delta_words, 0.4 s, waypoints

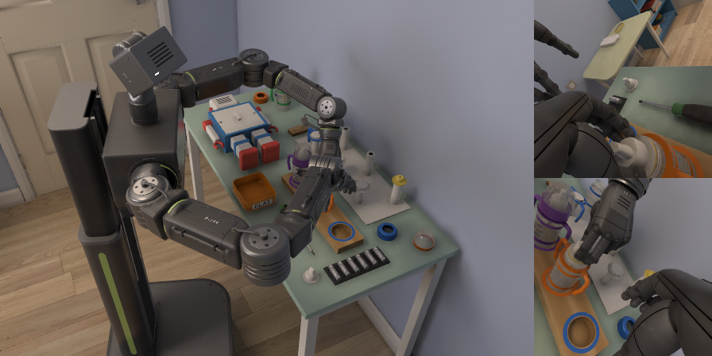R 183 944 964, 0 100 0, 57 0 82, 80, tips 13 -7 104, 18 85 105, 3 85 105, -11 86 102, -24 84 88. L 170 999 1113, 0 100 0, 8 0 100, 28, tips 12 -16 105, 20 -57 106, 5 -57 105, -8 -36 48, -18 -34 43. Base. Camera 1147, 0 67 74, 100 0 0

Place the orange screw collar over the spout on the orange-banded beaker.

R right 0t500500500i500500500r500500500l500500500 L up 34 away 1 ccw 2 open 15t500506500i500490500m500491500r500503503l500501503 B500500500
